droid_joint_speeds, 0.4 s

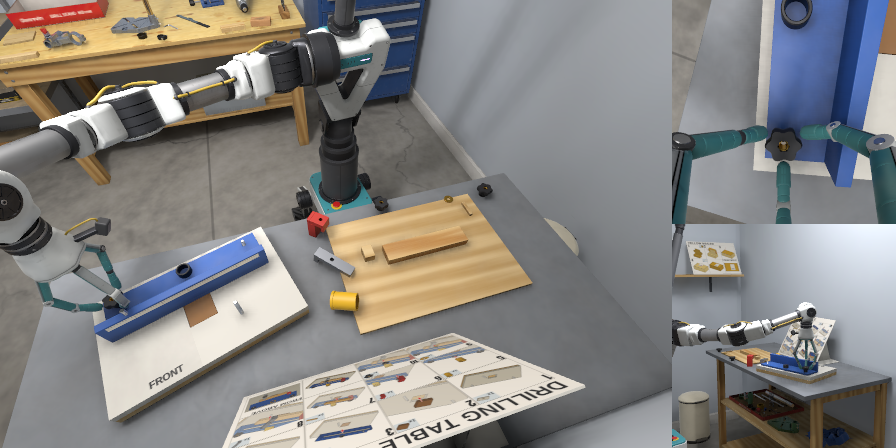R joints 117 73 -79 47 -103 109 166, 555 -693 77, 0 0 -100, 97 -24 0, 40, tips 0 -26 199, 23 13 199, -23 13 199. Torso joints 165. Base. Camera 963 -365 654, -57 20 -79, 36 93 -2

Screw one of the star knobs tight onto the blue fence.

[0.04, -0.01, -0.03, -0.01, 0.00, 0.02, -1.54, 0.77, 0.000, 0.000, 0.000, 0.000, 0.000, 0.000, 0.000, 0.000, 0.000, 0.000, 0.000, 0.000, 0.000]
